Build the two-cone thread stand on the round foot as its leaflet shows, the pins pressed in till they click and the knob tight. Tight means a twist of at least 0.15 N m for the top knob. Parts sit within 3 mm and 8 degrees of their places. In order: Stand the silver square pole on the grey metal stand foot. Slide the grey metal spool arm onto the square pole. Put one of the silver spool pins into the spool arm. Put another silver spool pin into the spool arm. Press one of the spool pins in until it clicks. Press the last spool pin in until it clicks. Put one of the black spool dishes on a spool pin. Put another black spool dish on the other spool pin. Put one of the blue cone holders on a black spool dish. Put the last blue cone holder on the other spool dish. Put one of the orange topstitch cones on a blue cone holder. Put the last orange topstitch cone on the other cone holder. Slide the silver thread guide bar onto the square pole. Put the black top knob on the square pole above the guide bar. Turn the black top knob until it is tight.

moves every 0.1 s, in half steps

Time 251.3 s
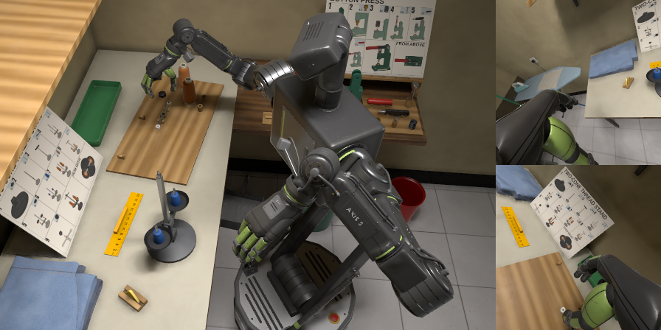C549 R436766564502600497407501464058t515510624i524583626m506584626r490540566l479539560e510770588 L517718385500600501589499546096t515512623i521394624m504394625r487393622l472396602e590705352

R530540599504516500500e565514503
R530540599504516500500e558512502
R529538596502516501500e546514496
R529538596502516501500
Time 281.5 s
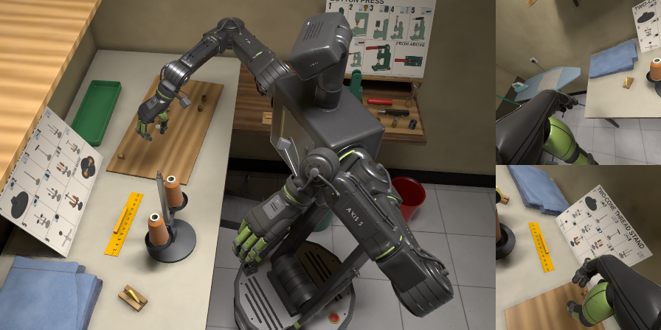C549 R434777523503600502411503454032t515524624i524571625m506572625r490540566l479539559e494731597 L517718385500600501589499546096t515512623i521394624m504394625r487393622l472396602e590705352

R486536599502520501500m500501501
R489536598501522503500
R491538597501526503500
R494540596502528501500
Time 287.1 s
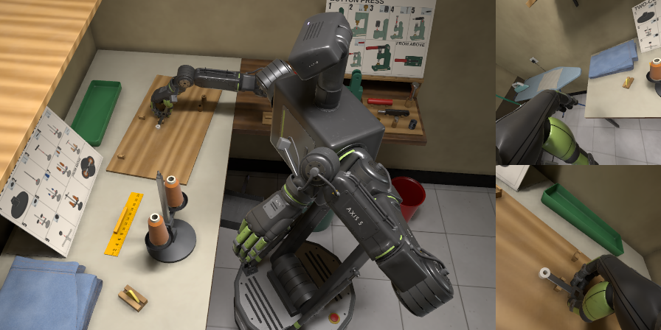C549 R426822593500600501402499519017t515530624i524563626m506563626r491541558l479541552e526776586 L517718386500600500589499546096t515512623i521394624m504394625r487393622l472396602e590705352

R503500497e486558439
Re482552437
R504502495498500499500r500501499e482540448
Re490520474
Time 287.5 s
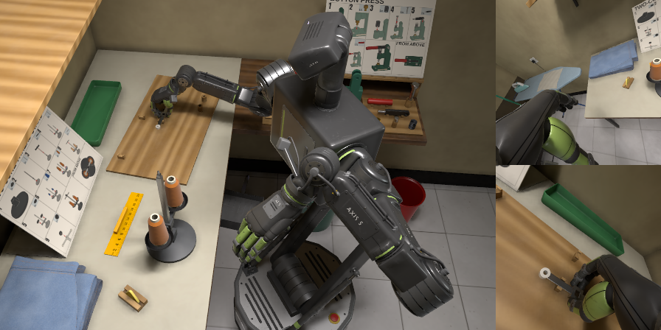C549 R425822593499600500402499519017t515531624i524563626m506563626r490542557l478542551e523787573 L517718386500600500589499546096t515512623i521394624m504394625r487393622l472396602e590705352

hold
R505500498501500498500
hold
hold
R503496499
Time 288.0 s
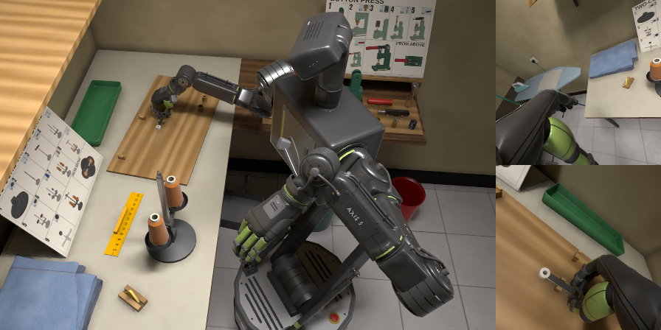C549 R426822593500600500402500519017t515530624i524563626m506563626r490542556l478542551e522788572 L517718385500600501589499546096t515512623i521394624m504394625r487393622l472396602e590705352

R501476498
R502452495500496500500
R505440478500484500500
R509444460500472500500
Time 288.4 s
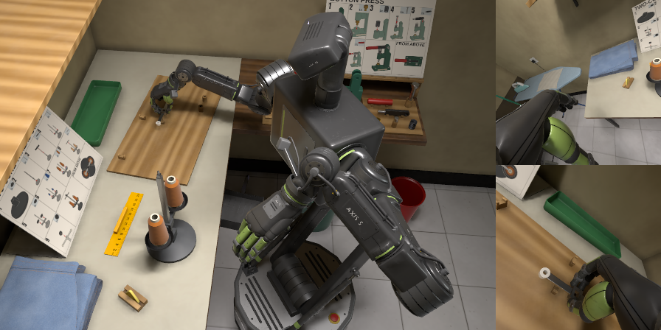C549 R426815591500600500401500516017t515530624i524562626m506562626r490542556l478542551e522786575 L517718386500600500589499546096t515512623i521394624m504394625r487393622l472396602e590705352

R509454451499466502500
R511464448499464502500
R511468446498462499500
R511468446498462499500
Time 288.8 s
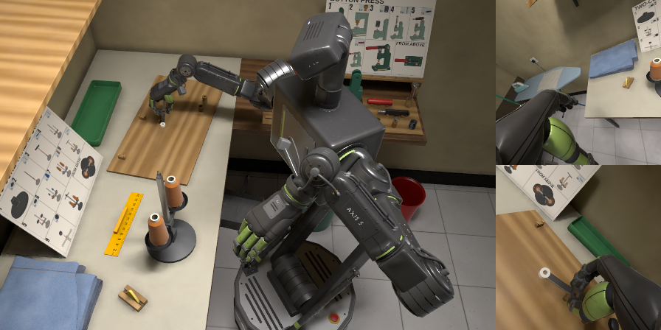C549 R429806579500600500401500487017t515530624i524562626m506562626r490542556l478542551e523783578 L517718385500600500589499546096t515512623i521394624m504394625r487393622l472396602e590705352

R511468446498462499500
R511470446500462500500
R511468446500464500500
R511468446498464499500
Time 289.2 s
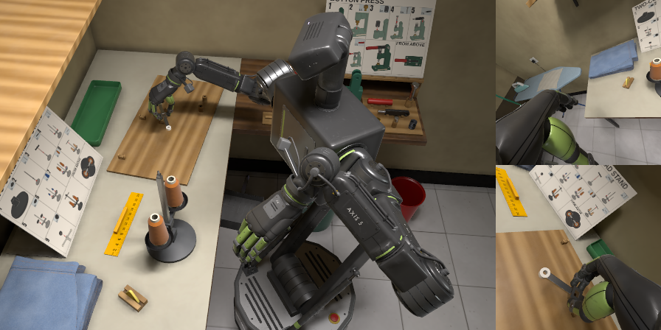C549 R432800569500600501407500462017t515530624i524562626m506562626r490542556l478542551e522780581 L517718385500600500589499546096t515512623i521394624m504394625r487393622l472396602e590705352

R511468446498462499500
R511468446500462500500
R511468446500462500500
R511470446498464499500
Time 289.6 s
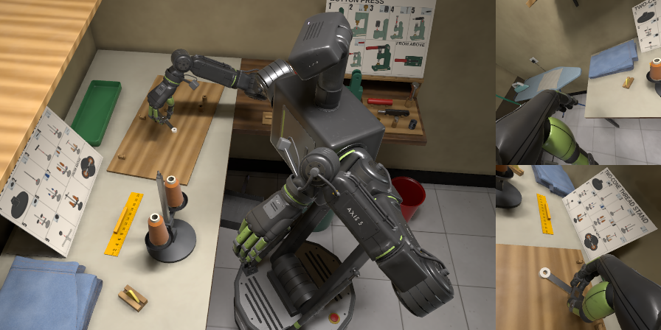C549 R435793556500600501424500435017t515530624i524562626m506562626r490542556l478542551e518777584 L517718385500600500589499546096t515512623i521394624m504394625r487393622l472396602e590705352

R511468446498464499500
R511468446498462499500
R511468446498462499500
R511468446500462500500
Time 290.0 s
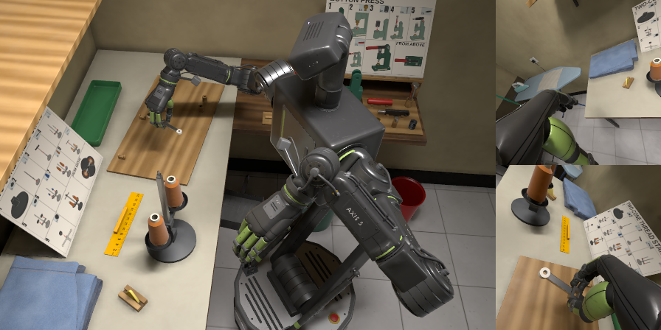C549 R437786544500600500446500416017t515530624i524562626m506562626r490542556l478542551e511773586 L517718385500600500589499546096t515512623i521394624m504394625r487393622l472396602e590705352

R512468444500462500500
R512466444498462499500
R512466444498464499500
R512466444497464501500
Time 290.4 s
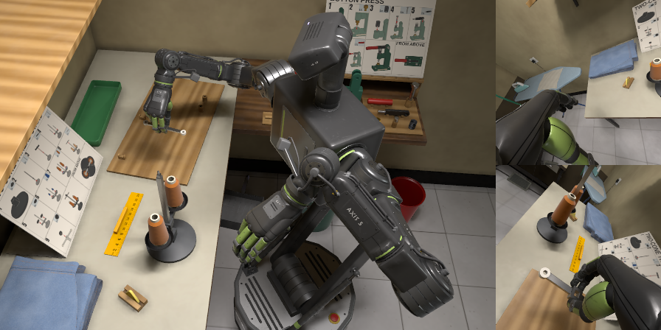C549 R440780533500600501468501405017t515530624i524562626m506562626r490542556l478542551e501767587 L517718385500600500589499546096t515512623i521394624m504394625r487393622l472396602e590705352

R511464441497462501500e451474493
R511464441500462500500t500511497i499494498m500495498r500501499
R511464441500462500500
R511462441498462499500
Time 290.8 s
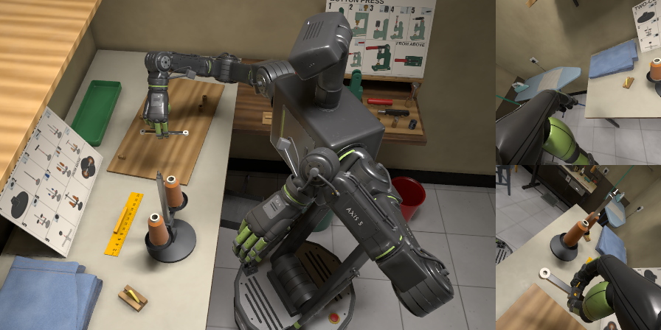C549 R442773521500600501497501400017t515530624i524562625m506562626r490543556l478542551e489759585 L517718385500600500589499546096t515512623i521394624m504394625r487393622l472396602e590705352

R509460441497464501500
R510460439497464501500
R511458437498462499500
R511456437500462500500e434482442
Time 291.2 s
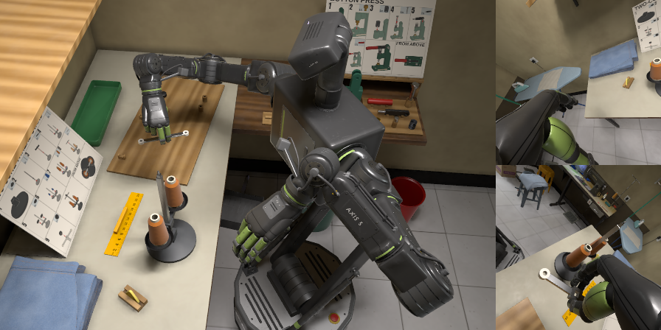C549 R445764506500600500528500404017t515530624i524562625m506562626r490543556l478542551e476756575 L517718385500600500589499546096t515512623i521394624m504394625r487393622l472396602e590705352

R511456437499462502500e439470446
R511456437497464501500e443464446
R509454436498464499500e445462438
R509452436500462500500e447458432
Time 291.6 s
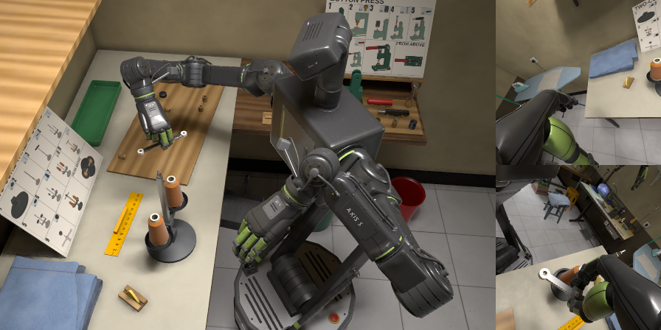C549 R447756494500600500551500414017t515530624i524562625m506562626r490543556l478542551e463748563 L517718385500600500589499546096t515512623i521394624m504394625r487393622l472396602e590705352

R510454434499462502500e453456430
R508452433497462501500e456448427
R510452434498464499500e462444428
R510452434500464500500e468442424
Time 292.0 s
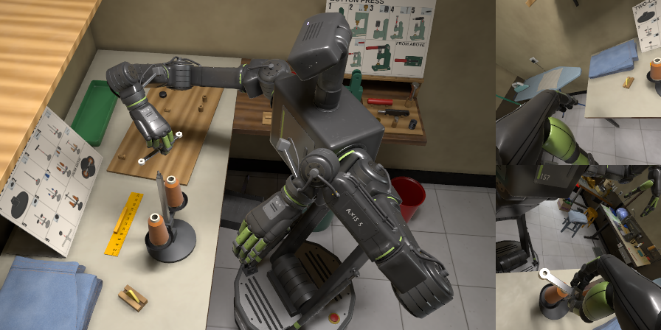C549 R449745478500600500576500435017t515530624i524562625m506562626r490543556l478542551e454737547 L517718385500600501589499546096t515512623i521394624m504394625r487393622l472396602e590705352

R509452436499464502500e475440420
R509452436499462502500e482432424
R509452436500462500500e489428418 Le498502499
R508458438500464500500t502512497e496432417
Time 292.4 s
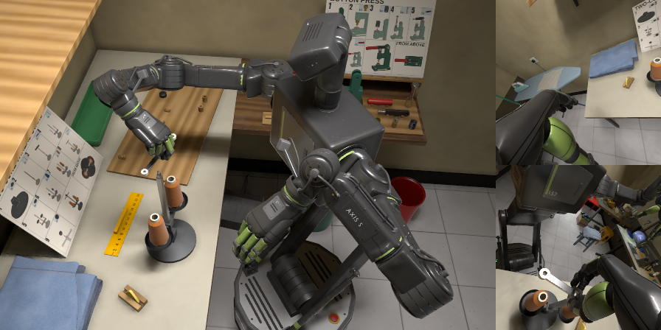C549 R450735464500600500591500459017t515530624i524562625m506562626r490543556l478542551e450723530 L517718385500600501589499546096t515512623i521394624m504394625r487393622l472396602e590705352

R508474440499466502500e503446425
R508496449499470502500e505464430
R504518471500482500500e505484465
R501530492498492499500e500496491
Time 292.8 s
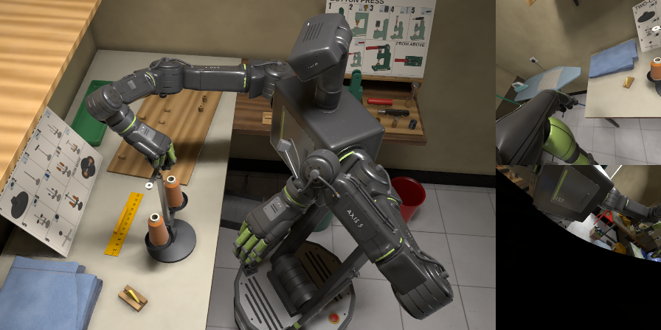C549 R451734452500600501598500479017t515530624i524562625m506562626r490543556l478542551e451714517 L517718385500600501589499546096t515512623i521394624m504394625r487393622l472396602e590705352

R500522504e499498508
Re499500502
R503498503
hold
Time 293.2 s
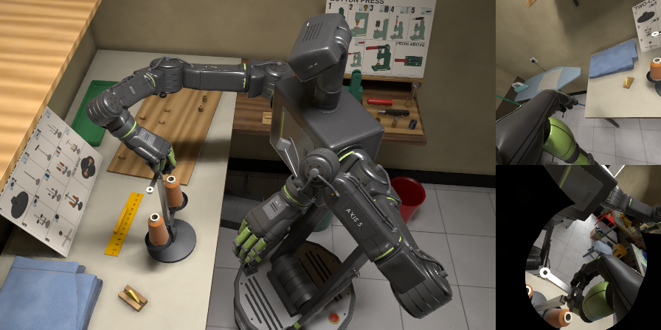C549 R451737452500600500598500480017t515530624i524562625m506562626r490543556l478542551e451715518 L517718385500600501589499546096t515512623i521394624m504394625r487393622l472396602e590705352

R502496501
R500500504500498500500
R497502507497498501500
R496502509497498501500
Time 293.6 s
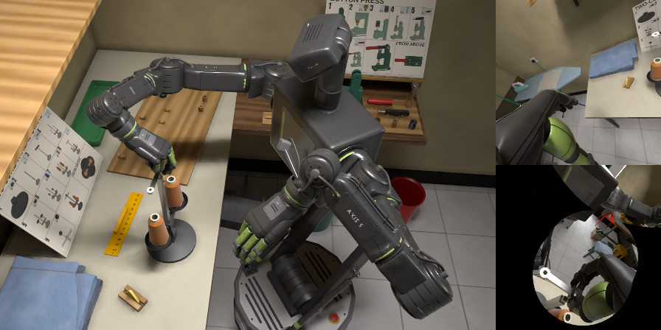C549 R451738452500600499598500481017t515530624i524562625m506562626r490543556l478542551e451715518 L517718385500600501589499546096t515512623i521394624m504394625r487393622l472396602e590705352

R498500510497498501500
R499502508
R498504505498498499500
R500506504
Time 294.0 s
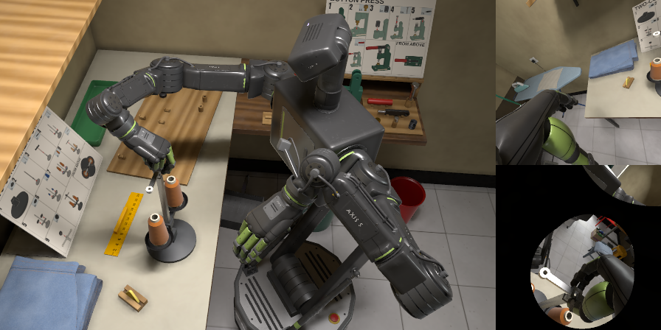C549 R450738453500600498598500482017t515530624i524562625m506562626r490543556l478542551e451716519 L517718385500600501589499546096t515512623i521394624m504394625r487393622l472396602e590705352

R501508503
R501508503
R501508503
R503508503
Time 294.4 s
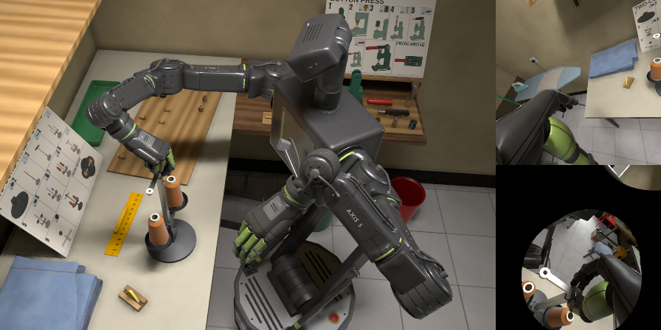C549 R450741453500600497598499482017t515530624i524562625m506562626r490543556l478542551e450717519 L517718385500600501589499546096t515512623i521394624m504394625r487393622l472396602e590705352

R503508503
R503508503
R500508504
R500508504
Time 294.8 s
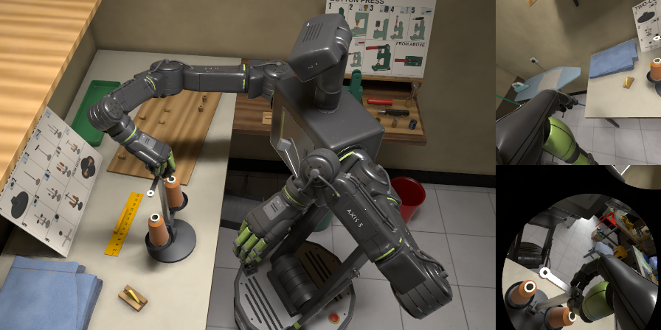C549 R450743453500600497598499483017t515530624i524562625m506562626r490543556l478542551e450718520 L517718385500600501589499546096t515512623i521394624m504394625r487393622l472396602e590705352

R501508503
R501508503
R501508503
hold
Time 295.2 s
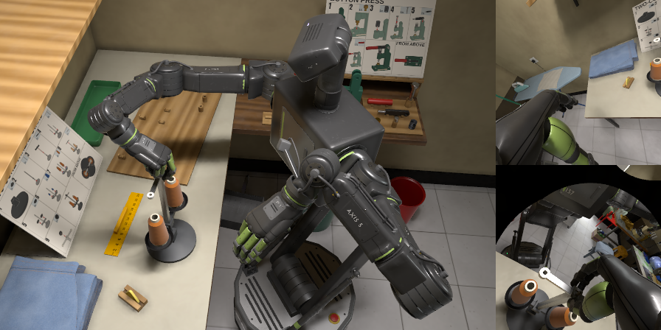C549 R450745453500600497598499482017t515530624i524562625m506562626r490543556l478542551e450719520 L517718385500600501589499546096t515512623i521394624m504394625r487393622l472396602e590705352

R501498503
hold
R501498503
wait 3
Rt500508498i499497499m500497499
Rt500502500i500499500m500499500
Rt500499500i500501500m500501500
Rt500497500i500503500m500503500
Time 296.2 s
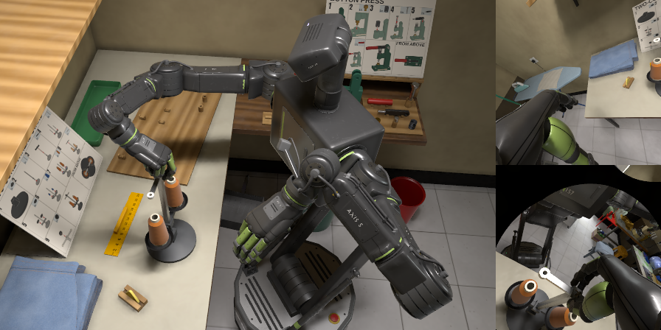C549 R450745453500600497598499482020t515528625i524563626m507563626r490543556l478542551e450719520 L517718385500600501589499546096t515512623i521394624m504394625r487393622l472396602e590705352

Rt500495500i500506500m500507500r500500501
Rt500494500i500507500m500508500r500499502l500498504
Rt500497500m500505499r500498506l500499503
Ri500502500r500499504l500499506
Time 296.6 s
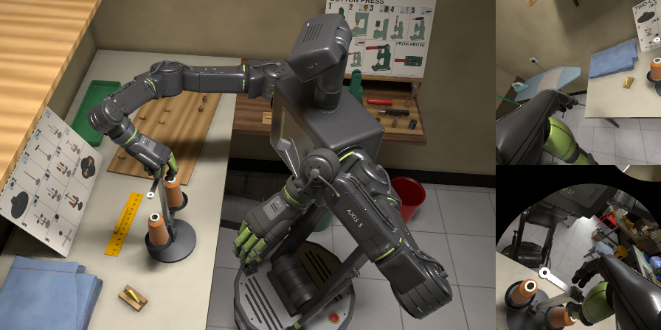C549 R450745453500600497598499482032t515523625i524570626m507570626r490542558l478540553e450719520 L517718385500600501589499546096t515512623i521394624m504394625r487393622l472396602e590705352

Rr500497504l501499504
Rr500498503l501499504
Rm500499500r500499503
hold
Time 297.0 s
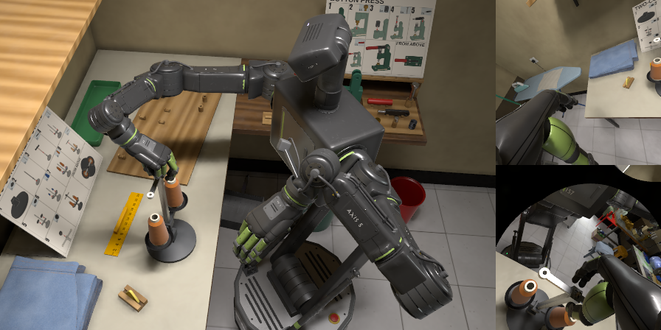C549 R450745453500600497598499482032t515523625i524571626m507570625r490539564l479539559e450719520 L517718385500600501589499546096t515512623i521394624m504394625r487393622l472396602e590705352

Rr500500502
Rr500501502
hold
R502498505
hold
R502500505
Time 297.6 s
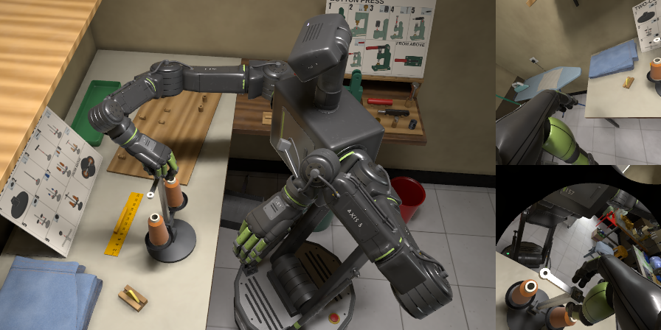C549 R450745454500600497598499482032t515523625i524571626m507570625r490540566l479539559e450719521 L517718385500600501589499546096t515512623i521394624m504394625r487393622l472396602e590705352

hold
hold
hold
Re501490503
Re502474505
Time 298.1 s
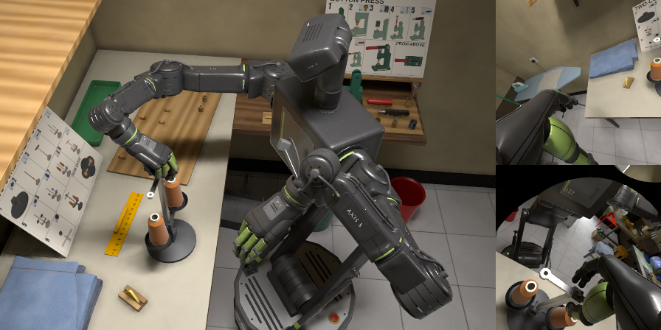C549 R450745454500600498598499482032t515523625i524571626m507570625r490540566l479539559e450719521 L517718385500600501589499546096t515512623i521394624m504394625r487393622l472396602e590705352

Re504466511
Re505462509
Re506460507
Re507460503
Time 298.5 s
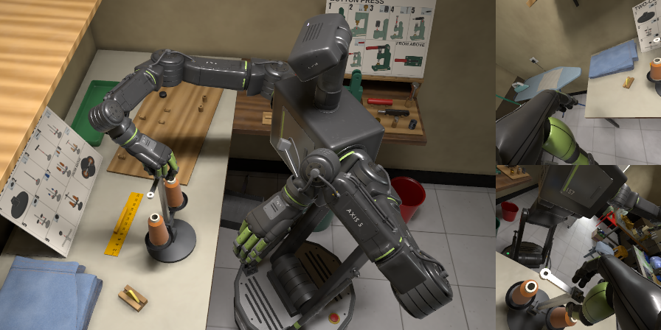C549 R450745454500600498598499482032t515523625i524571626m507570625r490540566l479539559e451711523 L517718385500600501589499546096t515512623i521394624m504394625r487393622l472396602e590705352

Re507468503
hold
hold
R500498504
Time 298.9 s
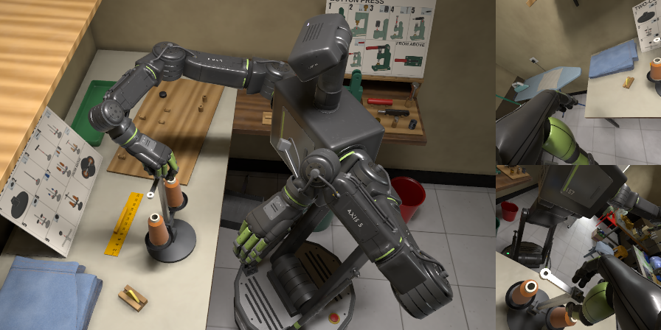C549 R450745454500600497598499482032t515523625i524571626m507570625r490540566l479539559e452706523 L517718385500600501589499546096t515512623i521394624m504394625r487393622l472396602e590705352

hold
R501498503
R501488503
R503466503
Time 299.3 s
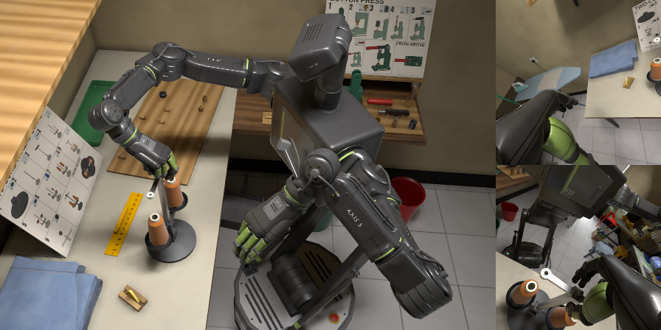C549 R450744454500600497598499482032t515523625i524571626m507570625r490540566l479539559e452706523 L517718385500600501589499546096t515512623i521394624m504394625r487393622l472396602e590705352

R506440505499502502500
R513420510499510502500e511460509
R521410521500520500500t500495500i500505500m500505500e514454526
R530416531500530500500e516460547
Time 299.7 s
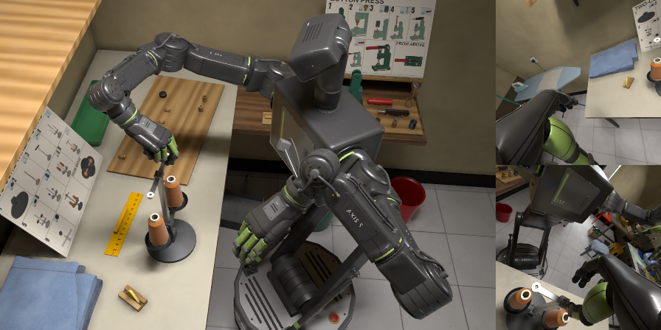C549 R452728456500600497597500475034t515522625i524572626m507571625r490540566l479539559e454698526 L517718385500600501589499546096t515512623i521394624m504394625r487393622l472396602e590705352

R536424536498536499500e517466560
R540428538498538499500e518468561
R540430538499538497500e522470558
R537432539501536498500e525472555
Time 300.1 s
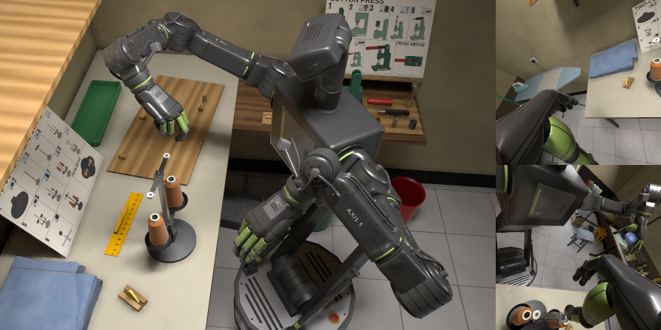C549 R461713464499600497586499449042t515518625i524575626m507575625r490540566l479539559e458691540 L517718385500600501589499546096t515512623i521394624m504394625r487393622l472396602e590705352

R533436539500536500500e527476556
R529444542498538499500e528482559
R524456548501538498500e529488562
R518468552501538498500
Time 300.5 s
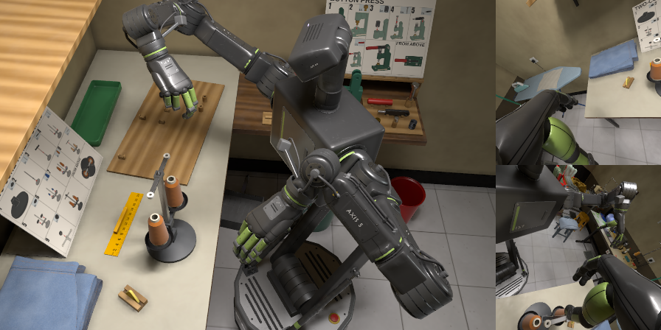C549 R467701473499600498568499427042t515518625i524576626m507575625r490540566l479539559e464687553 L517718385500600501589499546096t515512623i521394624m504394625r487393622l472396602e590705352

R513478559500538500500
R507490562500536500500
R501500566500536500500
R495512570500536500500
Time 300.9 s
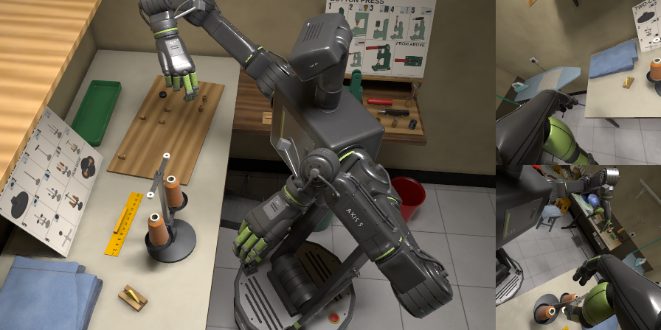C549 R468699484499600498548499412042t515518625i524576626m507575625r490540566l479539559e470690568 L517718385500600501589499546096t515512623i521394624m504394625r487393622l472396602e590705352

R488522576500538500500
R483532582500538500500e540550571
R479542585500536500500
R476548588500536500500
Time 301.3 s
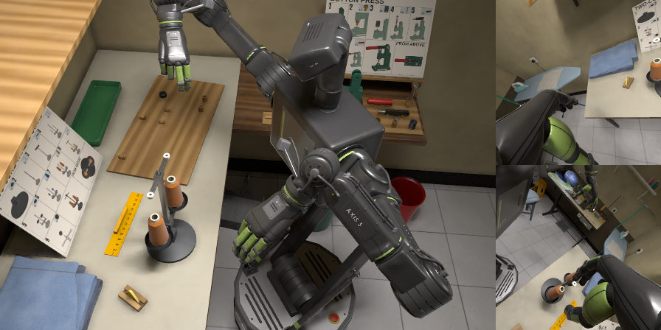C549 R464706503498600498518498402042t515518625i524576626m507575625r490540566l479539559e478701583 L517718385500600501589499546096t515512623i521394624m504394625r487393622l472396602e590705352

R471554588501538498500
R471556588501538498500
R473554589502536501500
R473552589502536501500
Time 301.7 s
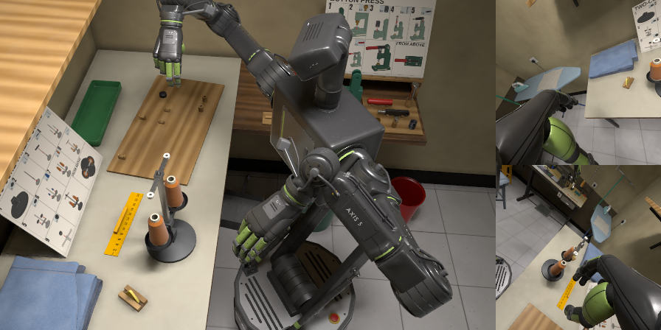C549 R458717520499600498493498400042t515518625i524576626m507575625r490540566l479539559e488718594 L517718385500600501589499546096t515512623i521394624m504394625r487393622l472396602e590705352

R474552587502536501500
R474554587502538501500e546568519
R473554589500538500500
R472554586500536500500
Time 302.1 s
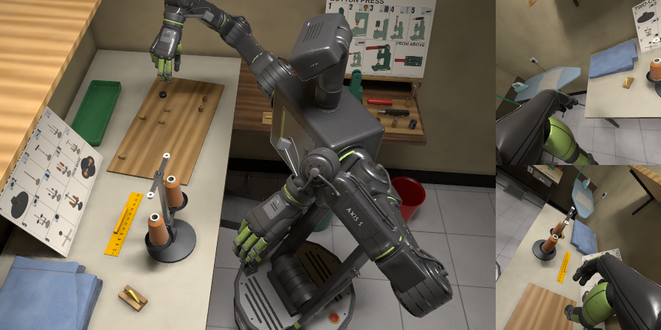C549 R451729539499600499465498406042t515518625i524576626m507575625r490540566l479539559e499733599 L517718385500600501589499546096t515512623i521394624m504394625r487393622l472396602e590705352

R471554588503536499500
R472552586503538499500
R472552586502538501500e543544502
R472554586502536501500e538540499
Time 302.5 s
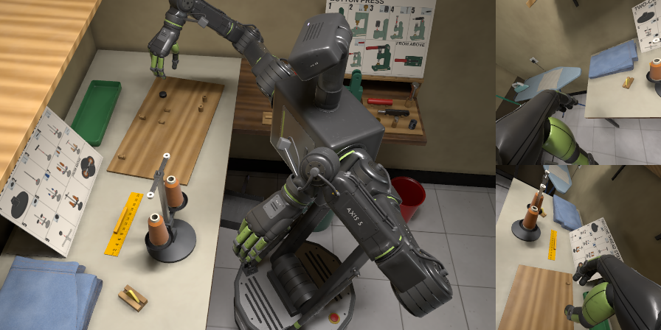C549 R443743561499600499437499422042t515518625i524576626m507575625r490540566l479539559e509743601 L517718386500600500589499546096t515512623i521394624m504394625r487393622l472396602e590705352

R472554586502536501500e533528500
R472554586502536501500e531524499
R473552584502536501500e527520499
R472554586502538501500e522514499
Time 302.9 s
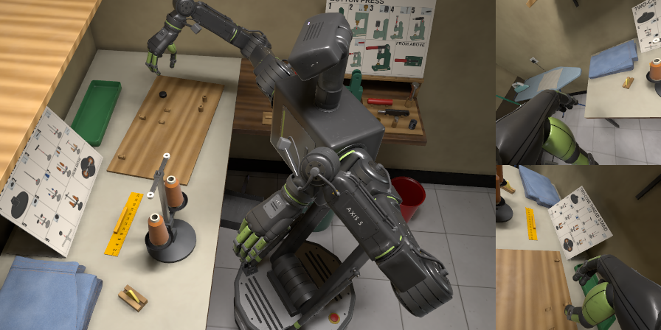C549 R437756580500600500418499442042t515518625i524576626m507575625r490540566l479539559e516749601 L517718386500600500589499546096t515512623i521394624m504394625r487393622l472396602e590705352

R472554586502538501500e516512498
R470552585502538501500e510510498
R471554583502538501500e505508498
R471552583502536501500e501504498
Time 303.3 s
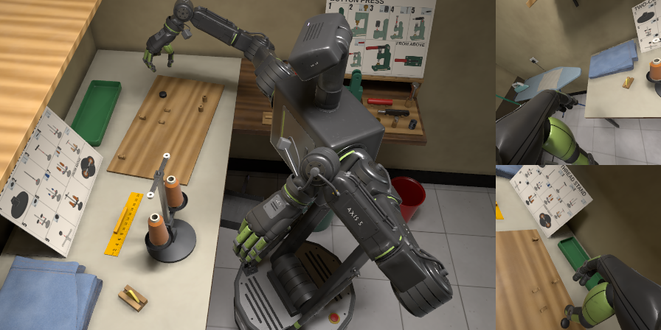C549 R430769599500600500405500468042t515518625i524576626m507575625r490540566l479539559e518751600 L517718386500600500589499546096t515512623i521394624m504394625r487393622l472396602e590705352

R471554583502536501500e495502498
R471560579501534503500e490502498
R475568570501530503500e488506497
R478580558502526501500e489510495
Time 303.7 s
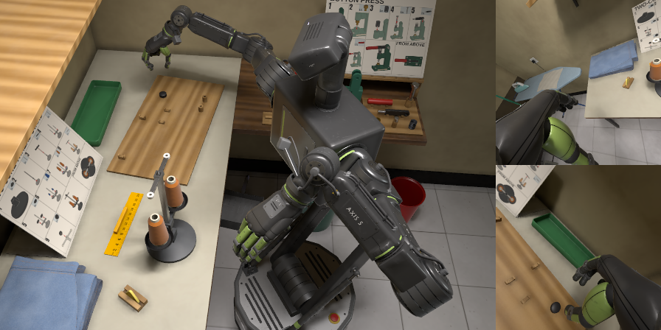C549 R424783617501600500400501493042t515518625i524576626m507575625r490540566l479539559e517752600 L517718386500600500589500546096t515512623i521394624m504394625r487393622l472396602e590705352

R483586543502520501500e490514493
R489588528502514501500e492520490
R493580515501508503500
R497562503
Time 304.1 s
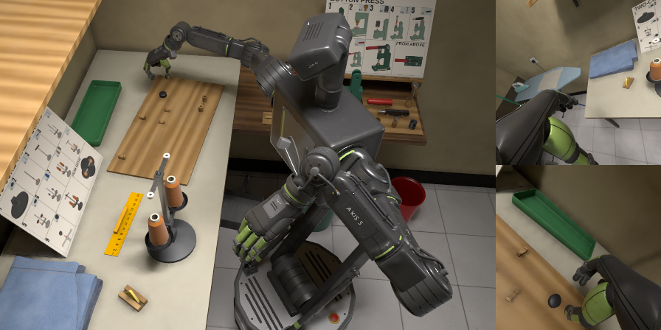C549 R421803624501600500400501505042t515518625i524576626m507575625r490540566l479539559e514755598 L517718386500600500589500546096t515512623i521394624m504394625r487393622l472396602e590705352

R498538499
R501516498
hold
hold
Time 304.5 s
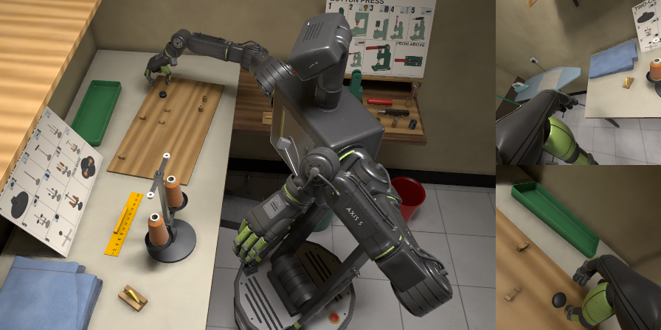C549 R421808624500600500400500505042t515518625i524576626m507575625r490540566l479539559e514757597 L517718386500600500589499546096t515512623i521394624m504394625r487393622l472396602e590705352

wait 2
R501496498
R500496496
hold
R502496496
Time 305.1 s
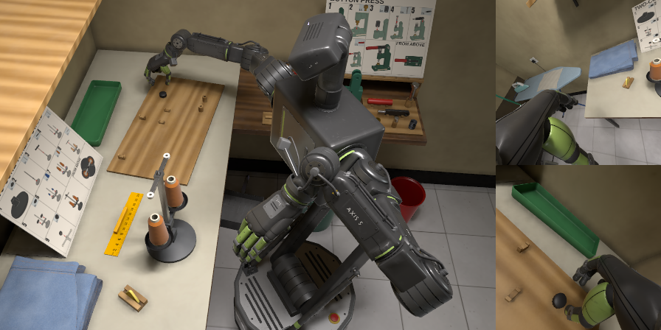C549 R421808624500600500400500505042t515518625i524576626m507575625r490540566l479539559e514757597 L517718386500600500589499546096t515512623i521394624m504394625r487393622l472396602e590705352

hold
hold
R505518498
R509540495
R509550495
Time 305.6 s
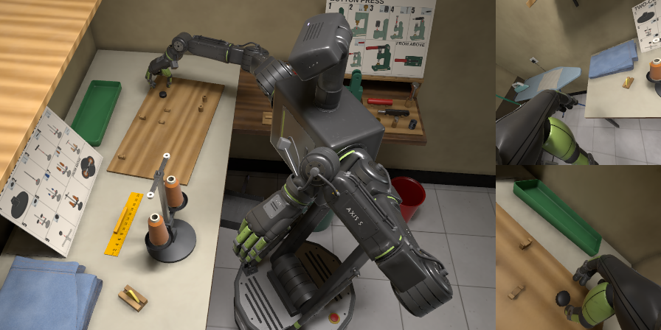C549 R422813623500600500400500505042t515518625i524576626m507575625r490540566l479539559e515759596 L517718386500600500589499546096t515512623i521394624m504394625r487393622l472396602e590705352

R505548498
R504544500
R503534499
R502518496
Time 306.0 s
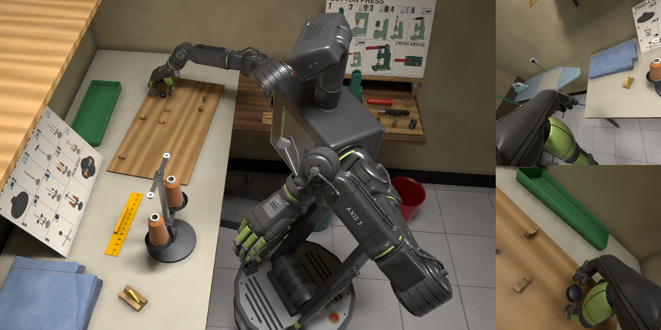C549 R422822623500600500400500505042t515518625i524576626m507575625r490540566l479539559e514762594 L517718386500600500589499546096t515512623i521394624m504394625r487393622l472396602e590705352

hold
hold
Rt500507500i500494500m500495500
hold
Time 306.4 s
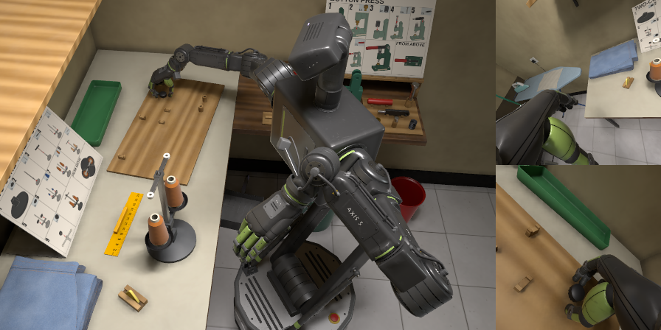C549 R422823623500600500400500505036t515522625i524572626m507572625r490540566l479539559e514762594 L517718386500600500589499546096t515512623i521394624m504394625r487393622l472396602e590705352

Rt500506500i500494500m500495500
Rt500505500i500494500m500495500
Rt500504500i500494500m500495500
Rt500505500i500494500m500495500
